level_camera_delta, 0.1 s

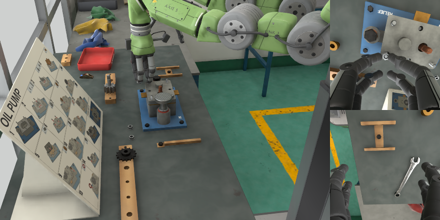R -18 495 1274, 0 100 0, -99 0 -13, 126, tips 18 -74 147, 18 74 146, -18 74 147, -18 -75 147. L -77 512 992, 0 100 1, 32 0 -95, 9, tips 18 12 147, 18 -13 147, -18 -11 147, -18 12 146. Base. Camera 606, -1 54 84, 100 2 0

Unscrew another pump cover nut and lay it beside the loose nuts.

R500500500500500500500t500500499i500500500m500501500r500500500 L500501508500559500501t500500500i500501500m500499500r500501500 B500500500
